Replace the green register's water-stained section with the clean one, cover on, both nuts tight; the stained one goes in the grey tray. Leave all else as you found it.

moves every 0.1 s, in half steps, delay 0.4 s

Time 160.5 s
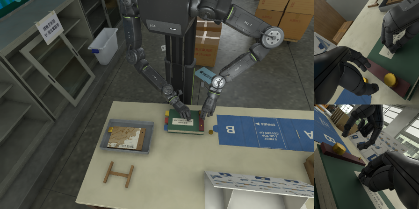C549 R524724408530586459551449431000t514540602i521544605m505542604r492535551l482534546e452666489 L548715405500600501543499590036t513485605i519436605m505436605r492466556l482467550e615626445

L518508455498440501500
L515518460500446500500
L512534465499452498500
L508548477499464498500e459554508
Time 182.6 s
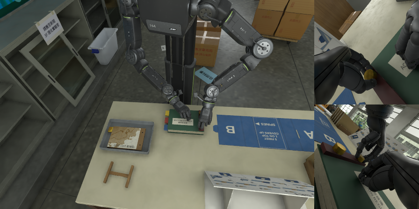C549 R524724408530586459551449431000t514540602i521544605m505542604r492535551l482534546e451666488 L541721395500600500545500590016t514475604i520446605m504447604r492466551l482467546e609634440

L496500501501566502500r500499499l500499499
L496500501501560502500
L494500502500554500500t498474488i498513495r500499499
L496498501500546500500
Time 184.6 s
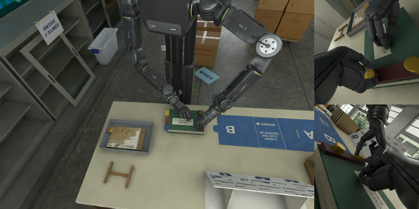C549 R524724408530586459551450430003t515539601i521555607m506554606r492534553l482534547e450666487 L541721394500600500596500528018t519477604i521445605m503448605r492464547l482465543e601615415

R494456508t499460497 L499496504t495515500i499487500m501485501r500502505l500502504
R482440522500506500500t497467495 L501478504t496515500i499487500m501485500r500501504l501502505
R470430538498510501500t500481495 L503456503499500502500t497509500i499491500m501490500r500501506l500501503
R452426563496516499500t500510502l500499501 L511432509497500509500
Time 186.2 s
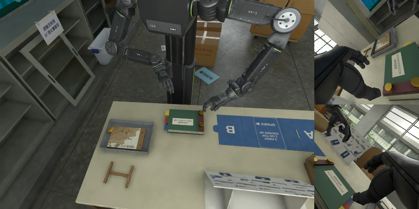C549 R498691437518583446526444422055t512506604i520573606m505573605r492534555l482533550e416660512 L551693400462592488588540527055t513495604i520427605m505427605r492467556l482467550e618598433

hold
hold
hold
L497500505
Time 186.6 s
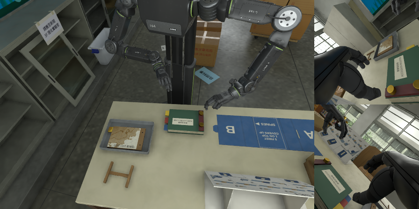C549 R497690438517582446524443421055t512506604i520573606m505573605r492534555l482533550e416660513 L552692400460591488587542527055t513495604i520427605m505427605r492467556l482467550e618598434

L498500507
hold
L499498504
hold
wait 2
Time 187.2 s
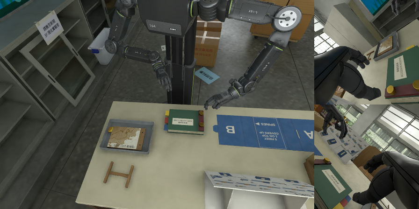C549 R497690438517582446524443421055t512506604i520573606m505573605r492534555l482533550e416660513 L552692401460591488587542527055t513495604i520427605m505427605r492467556l482467550e618598434

hold
hold
hold
hold
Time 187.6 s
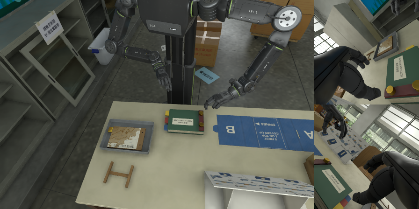C549 R497690438517582446524443422055t512506604i520573606m505573605r492534555l482533550e416660513 L552692401460591488587542527055t513495604i520427605m505427605r492467556l482467550e618598434

hold
hold
hold
hold
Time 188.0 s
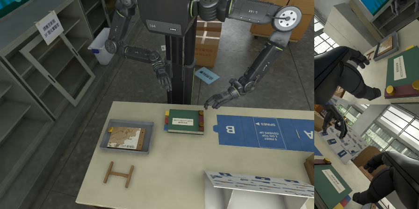C549 R497690438517582446524443422055t512506604i520573606m505573605r492534555l482533550e416660513 L552692401460591488587542527055t513495604i520427605m505427605r492467556l482467550e618598434

done
